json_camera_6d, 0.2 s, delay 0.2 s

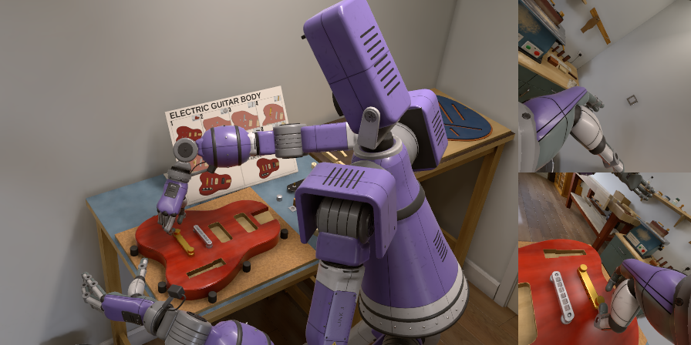R -232 156 1645, -5 81 58, -34 53 -77, 14, tips 17 27 107, 17 67 108, 7 43 74, -10 40 66. L -291 200 1198, -32 -57 76, 95 -25 21, 96, tips 15 12 123, 21 -106 124, 4 -106 125, -13 -107 122. Base. Camera 1181, 5 -81 -58
{"right": {"position": [-0.232, 0.156, 1.645], "rotation": [0.938, 0.235, -0.254, -0.343, 0.531, -0.775], "gripper": 0.014, "thumb": [0.017, 0.027, 0.107], "index": [0.017, 0.067, 0.108], "middle": [0.007, 0.043, 0.074], "ring": [-0.010, 0.040, 0.066]}, "left": {"position": [-0.291, 0.200, 1.198], "rotation": [-0.066, -0.787, -0.614, 0.946, -0.245, 0.212], "gripper": 0.096, "thumb": [0.015, 0.012, 0.123], "index": [0.021, -0.106, 0.124], "middle": [0.004, -0.106, 0.125], "ring": [-0.013, -0.107, 0.122]}, "base": [0.000, 0.000, 0.000]}

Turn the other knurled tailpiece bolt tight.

{"right": {"position": [-0.232, 0.159, 1.647], "rotation": [0.937, 0.237, -0.255, -0.345, 0.533, -0.773], "gripper": 0.014, "thumb": [0.017, 0.027, 0.107], "index": [0.017, 0.068, 0.108], "middle": [0.007, 0.043, 0.073], "ring": [-0.010, 0.040, 0.066]}, "left": {"position": [-0.291, 0.200, 1.198], "rotation": [-0.066, -0.786, -0.614, 0.946, -0.245, 0.212], "gripper": 0.096, "thumb": [0.015, 0.012, 0.123], "index": [0.021, -0.106, 0.124], "middle": [0.004, -0.106, 0.125], "ring": [-0.013, -0.107, 0.122]}, "base": [0.000, 0.000, 0.000]}
